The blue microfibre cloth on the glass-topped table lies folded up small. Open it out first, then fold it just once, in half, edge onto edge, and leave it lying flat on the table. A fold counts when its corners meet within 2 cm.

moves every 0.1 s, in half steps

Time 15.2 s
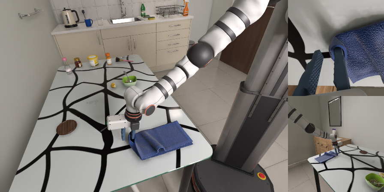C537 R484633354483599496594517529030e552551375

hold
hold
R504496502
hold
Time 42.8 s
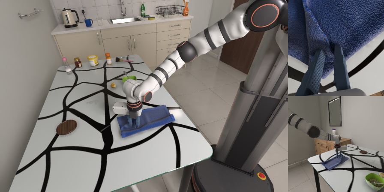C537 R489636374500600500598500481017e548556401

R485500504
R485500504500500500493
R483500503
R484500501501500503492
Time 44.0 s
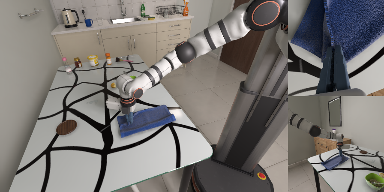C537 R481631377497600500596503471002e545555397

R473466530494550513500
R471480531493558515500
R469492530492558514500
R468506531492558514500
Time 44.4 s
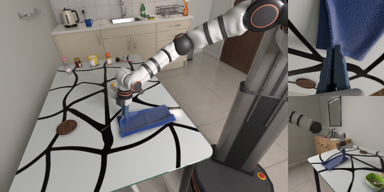C537 R475628383488599498578508437002e543549403

R469514530489556515500
R472526527490546513500
R478532523494534508500
R491524511498518504500
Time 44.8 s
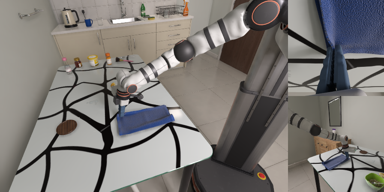C537 R468634390478598496549508413002e544554396

hold
hold
hold
hold
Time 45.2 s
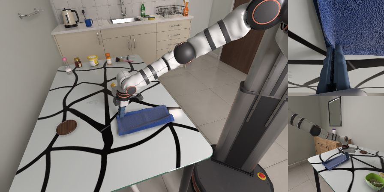C537 R468634390478597497548509413002e544555394

R505498498
R504498502499500502500
R501496507499500506500
R501496507499500506512
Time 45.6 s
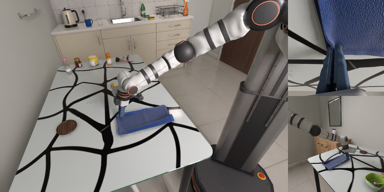C537 R467634391476597497548510413002e544554397

R504496500
R508498493500500500527
R509498491
R506486492
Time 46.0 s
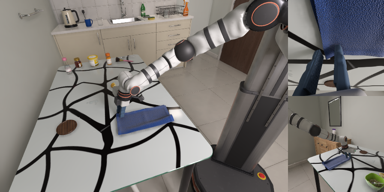C537 R468634390475597497548510413029e545554399

R503462497
R512446488500504496518
R531442466499510488500
R548448443498514479530
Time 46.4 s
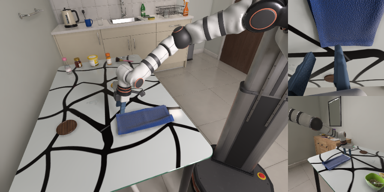C537 R472623385480598498544507411052e543543407

R561458425500518471500
R561466425502518472527
R551472437502514477500
R534482459500510485500
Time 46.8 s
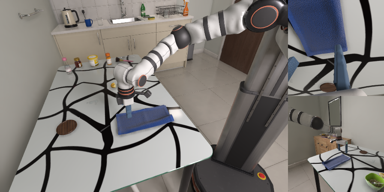C537 R482617370497600500533501406089e541542404

R517492482500504491500
hold
hold
hold
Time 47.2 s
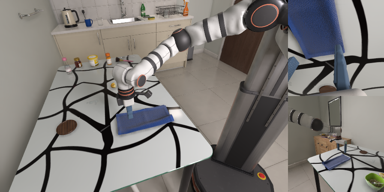C537 R483617369500600500533500405090e541544402

hold
R503496499
R503490499e499490502
R504478500e499478502
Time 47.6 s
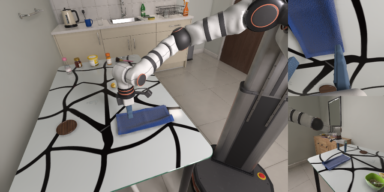C537 R483615369500600500533500405090e541543403

R504462502e499464502
R503450499e497450503
R504456500e499458502
R504460502e501462498
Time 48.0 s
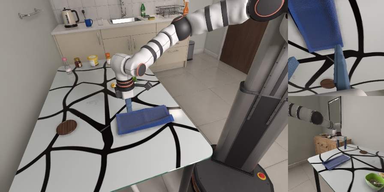C537 R484606369500600500533500405090e540534403

R502460501e503464499
R503460499e501464498
R503462499e503466499
R504462500e501466498
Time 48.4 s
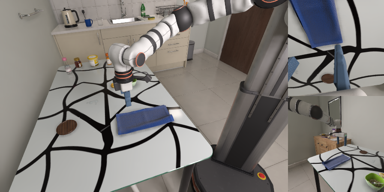C537 R483598369500600500533500405090e540525403

R504462500e501466498
R502462501e501466498
R502466501e501470498
R503468499e503472499
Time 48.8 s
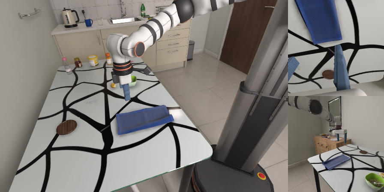C537 R483590369500600500533500405090e540517403

R504476500e505484494
Re508498493
hold
hold
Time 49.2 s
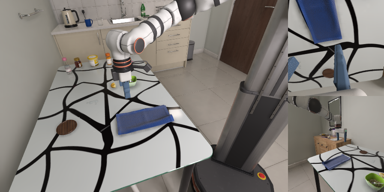C537 R484588369500600500533500406090e541515403

hold
hold
R519522511500502500493
R537548526500502500479
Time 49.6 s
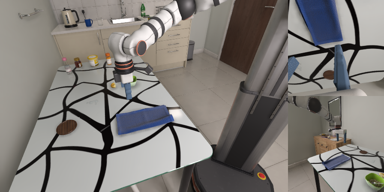C537 R486592371500600500532500405088e541515404

R550570539499502502500
R562584548499504502475
R570590554500504500500
R572588555500504500489
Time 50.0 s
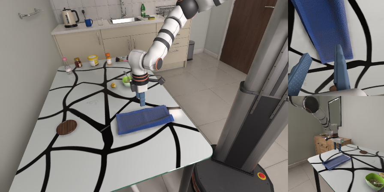C537 R499611381500600500530500405051e546516411

R577576557
R584564563502502501493
R588548567502502501500
R588536567500504500495
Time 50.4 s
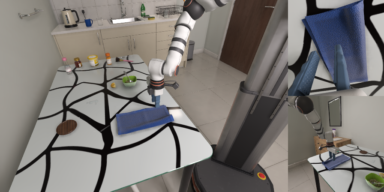C537 R518624395499600500528500404034e555519420

R577524557
R560516543
R532508521
R509502504
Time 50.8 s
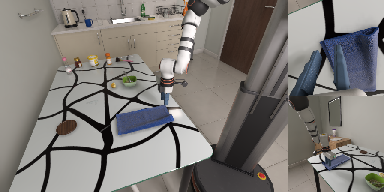C537 R528627403499600499527500404033e561517426

hold
hold
hold
hold
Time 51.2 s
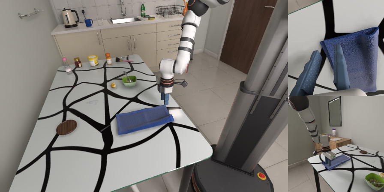C537 R528627403500600500527500404033e561517426

R497512501500502500500
R495528502500504500500
R497532501
R500528500
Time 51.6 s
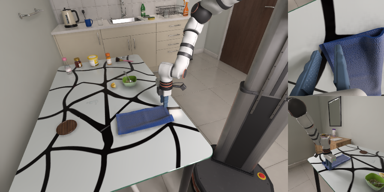C537 R527632404500600499525499403033e565524424

R501526498502500501500
R501524498502500501492
R500514500
R501504503502500501483
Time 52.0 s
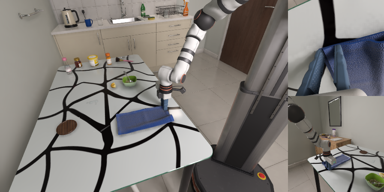C537 R527637404500600500526500403020e568530421

R500500504
R499500506500500500493
hold
R498500504500500500490
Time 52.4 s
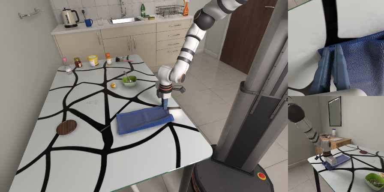C537 R527637405500600499526499403008e568530421

R498500504
hold
hold
R500500500
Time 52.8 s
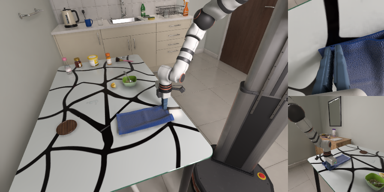C537 R527637405500600499526499403007e568529421

hold
hold
hold
hold
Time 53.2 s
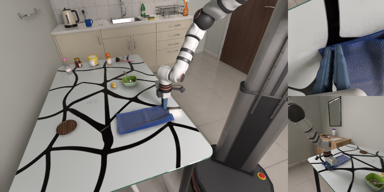C537 R527637406500600499526499403007e568529421

hold
hold
hold
hold
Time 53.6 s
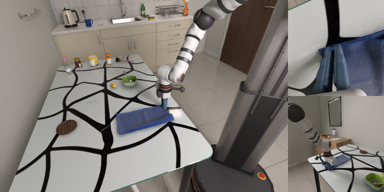C537 R527637406500600499526499403007e568529421

hold
hold
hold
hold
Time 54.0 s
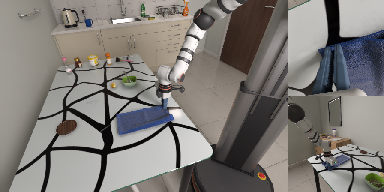C537 R527637406500600499526499403007e568529421

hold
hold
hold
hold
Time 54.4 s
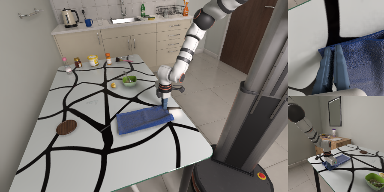C537 R527637406500600499526499403007e568529421

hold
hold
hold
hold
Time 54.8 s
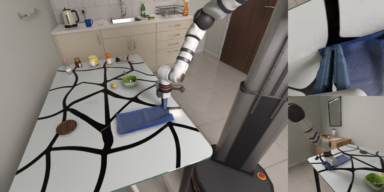C537 R527637406500600499526499403007e568529421

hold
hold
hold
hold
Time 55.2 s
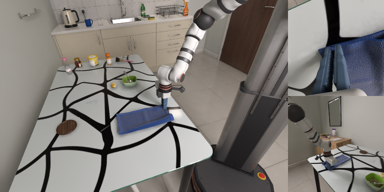C537 R527637406500600499526499403007e568529421

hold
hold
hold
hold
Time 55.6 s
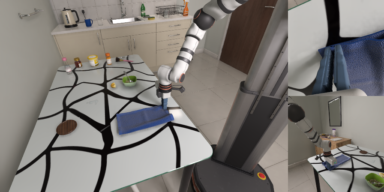C537 R527637406500600499526499403007e568529421

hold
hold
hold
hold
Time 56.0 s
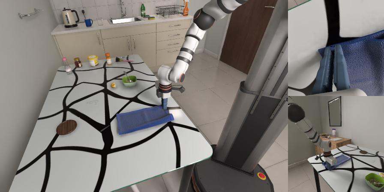C537 R527637406500600499526499403007e568529421

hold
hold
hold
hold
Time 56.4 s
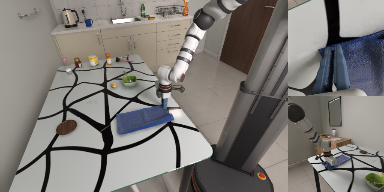C537 R527637406500600499526499403007e568529421

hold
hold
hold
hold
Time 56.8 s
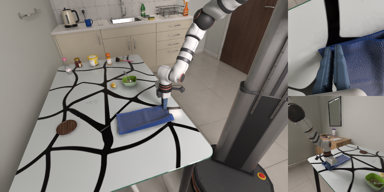C537 R527637406500600499526499403007e568529421

R498490504
R496482509
R495490515
R494500517
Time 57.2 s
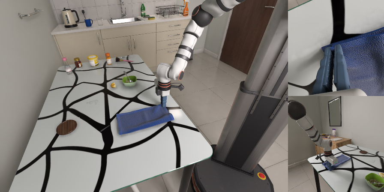C537 R526635408500600499526499403007e566526423

R497502512
R499500502502500501500
hold
hold
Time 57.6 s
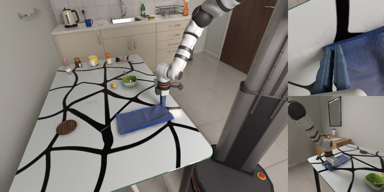C537 R525636410500600500525500403007e566527422

hold
hold
hold
R501500498
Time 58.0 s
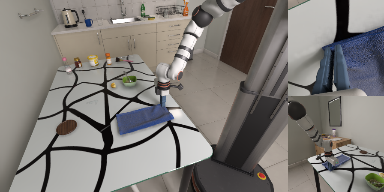C537 R525636410500600500525500403007e566527422

hold
hold
hold
hold
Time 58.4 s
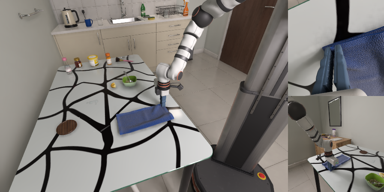C537 R525636410500600500525500403007e566527422

hold
hold
hold
hold
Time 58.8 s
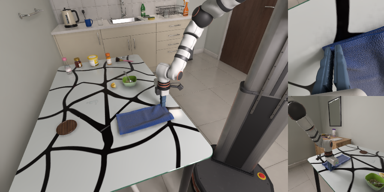C537 R525636410500600500525500403007e566527422

hold
hold
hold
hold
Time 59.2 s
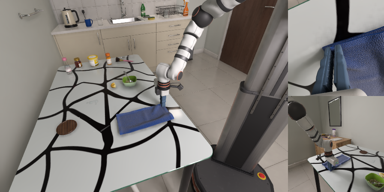C537 R525636410500600500525500403007e566527422

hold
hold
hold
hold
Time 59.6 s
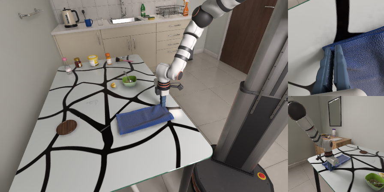C537 R525636410500600500525500403007e566527422

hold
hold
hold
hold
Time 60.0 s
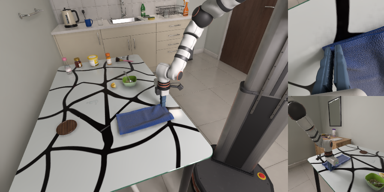C537 R525636410500600500525500403007e566527422

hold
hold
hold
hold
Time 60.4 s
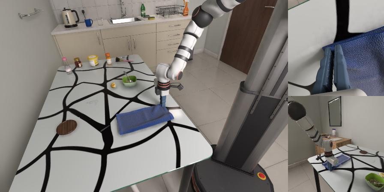C537 R525636410500600500525500403007e566527422

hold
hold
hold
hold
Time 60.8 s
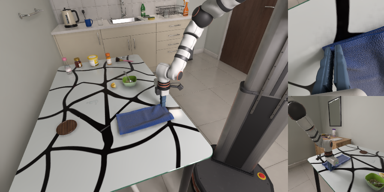C537 R525636410500600500525500403007e566527422

R498498504
R497496507500500500510
R498496504500500500508
R502498496500500500523
